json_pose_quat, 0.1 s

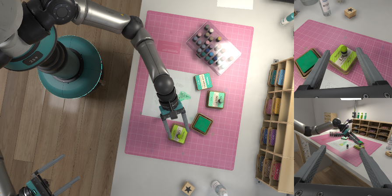R 459 -120 189, 3 100 -7, 100 -3 -5, 80. L 599 264 59, 79 -21 -58, -27 -96 0, 61. Camera 449 213 1116, -3 3 -100, 59 81 1
{"right": {"position": [0.459, -0.120, 0.189], "rotation": [0.487, -0.535, -0.498, -0.478], "gripper": 0.080}, "left": {"position": [0.599, 0.264, 0.059], "rotation": [0.060, 0.880, -0.120, 0.456], "gripper": 0.061}}

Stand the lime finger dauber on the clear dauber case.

{"left": {"position": [0.615, 0.258, 0.043], "rotation": [0.059, 0.879, -0.119, 0.458], "gripper": 0.042}}
